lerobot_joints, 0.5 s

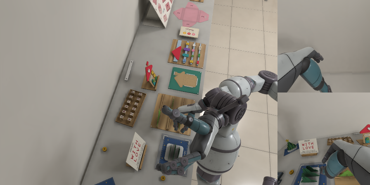R joints 100 42 -56 110 61 -61 77, 799 -10 121, -2 66 -75, 100 -2 -5, 4, tips 21 41 153, 24 76 155, 8 54 93. L joints 121 13 -24 93 -53 -101 136, 785 331 736, 80 45 39, 36 -89 30, 119, tips 21 14 152, 30 -130 154, 6 -130 154. Torso joints 280. Base. Camera 734 575 1314, 26 -49 -83, -90 -44 -2
{"right_j1.pos": 99.7, "right_j2.pos": 42.2, "right_j3.pos": -56.0, "right_j4.pos": 109.7, "right_j5.pos": 60.5, "right_j6.pos": -61.4, "right_j7.pos": 77.0, "right_grip.pos": 3, "right_thumb_x.pos": 21.1, "right_thumb_y.pos": 40.8, "right_thumb_z.pos": 152.7, "right_index_x.pos": 23.7, "right_index_y.pos": 75.5, "right_index_z.pos": 155.0, "right_middle_x.pos": 8.1, "right_middle_y.pos": 54.4, "right_middle_z.pos": 92.8, "left_j1.pos": 120.6, "left_j2.pos": 12.6, "left_j3.pos": -24.4, "left_j4.pos": 93.1, "left_j5.pos": -53.5, "left_j6.pos": -101.3, "left_j7.pos": 135.8, "left_grip.pos": 100, "left_thumb_x.pos": 21.4, "left_thumb_y.pos": 13.5, "left_thumb_z.pos": 151.9, "left_index_x.pos": 29.9, "left_index_y.pos": -129.6, "left_index_z.pos": 153.6, "left_middle_x.pos": 5.8, "left_middle_y.pos": -130.1, "left_middle_z.pos": 154.5, "t1.pos": 279.8, "forward.pos": 0.0, "left.pos": 0.0, "turn_left.pos": 0.0}

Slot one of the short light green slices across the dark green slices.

{"right_j1.pos": 106.4, "right_j2.pos": 45.9, "right_j3.pos": -60.6, "right_j4.pos": 108.8, "right_j5.pos": 57.6, "right_j6.pos": -71.4, "right_j7.pos": 66.4, "right_grip.pos": 3, "right_thumb_x.pos": 21.1, "right_thumb_y.pos": 40.9, "right_thumb_z.pos": 152.7, "right_index_x.pos": 23.7, "right_index_y.pos": 75.6, "right_index_z.pos": 154.6, "right_middle_x.pos": 8.0, "right_middle_y.pos": 54.4, "right_middle_z.pos": 93.0, "left_j1.pos": 120.6, "left_j2.pos": 12.6, "left_j3.pos": -24.4, "left_j4.pos": 93.1, "left_j5.pos": -53.5, "left_j6.pos": -101.3, "left_j7.pos": 135.8, "left_grip.pos": 100, "left_thumb_x.pos": 21.3, "left_thumb_y.pos": 13.5, "left_thumb_z.pos": 151.9, "left_index_x.pos": 29.9, "left_index_y.pos": -129.5, "left_index_z.pos": 153.6, "left_middle_x.pos": 5.8, "left_middle_y.pos": -130.0, "left_middle_z.pos": 154.5, "t1.pos": 280.1, "forward.pos": 0.1, "left.pos": -0.2, "turn_left.pos": 0.0}
